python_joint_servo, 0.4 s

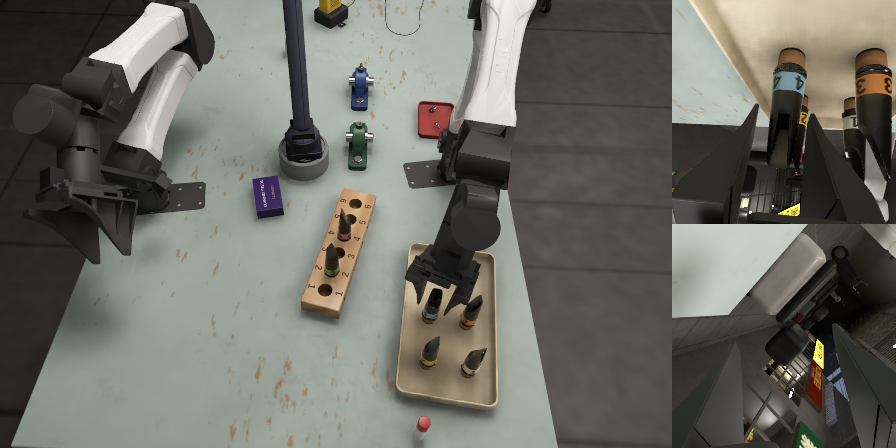R joints -26 -68 155 32 66 26, 271 -307 137, 90 1 -43, 26 79 56, 75. L joints 20 -5 128 22 81 -12, 376 170 62, 49 -33 -80, 56 83 0, 40. Camera 722 -33 771, -59 8 -81, 13 99 1
right.servo_j([-0.451, -1.189, 2.703, 0.550, 1.160, 0.456])
right.gripper.move(0.075)
left.servo_j([0.343, -0.091, 2.234, 0.376, 1.421, -0.209])
left.gripper.move(0.040)

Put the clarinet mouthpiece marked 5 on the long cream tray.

left.servo_j([0.344, -0.105, 2.169, 0.462, 1.422, -0.209])
